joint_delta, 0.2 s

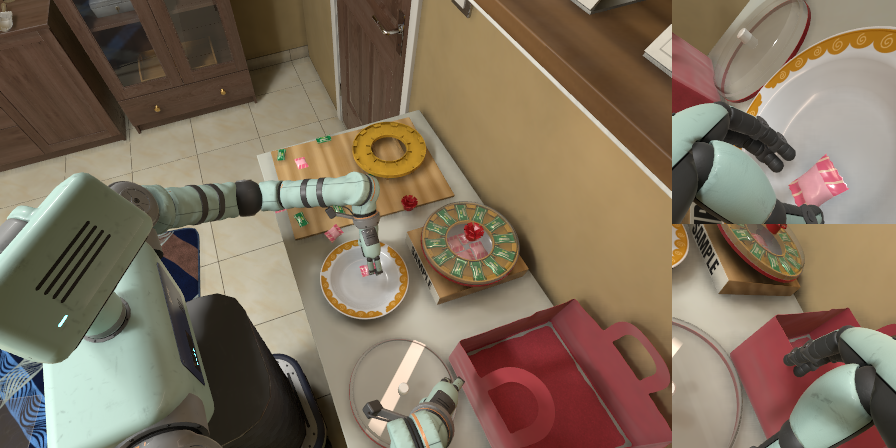R joints 52 94 -49 130 86 -60 56, 431 -281 181, 0 0 -100, 94 34 0, 81, tips 13 -10 103, 18 89 104, 3 90 105. L joints 48 26 -28 79 107 -103 -27, 497 83 45, 0 0 -100, 11 99 0, 39, tips 13 -14 104, 18 -66 105, 3 -66 105. Torso joints 286. Base. Camera 259 -331 955, 20 51 -84, 90 -43 -5

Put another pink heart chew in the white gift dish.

R501500500501500498502500i500500500 L457566539587490517589504t500502500i500499500m500499500 B500500500
